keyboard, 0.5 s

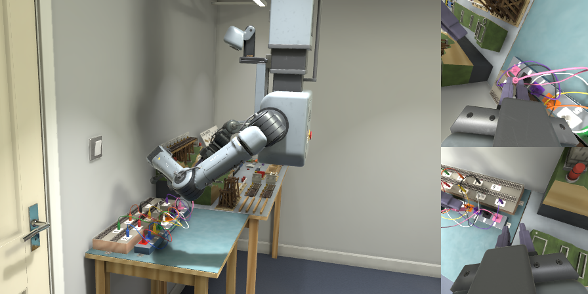R -108 540 2078, -62 76 -18, -27 0 96, 22. L -175 584 1878, 17 74 65, 11 65 -76, 10. Base. Camera 735, 1 20 98, 100 -3 0

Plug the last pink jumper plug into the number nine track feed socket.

L> a72 f1 w31 k7 q50 l23 x10
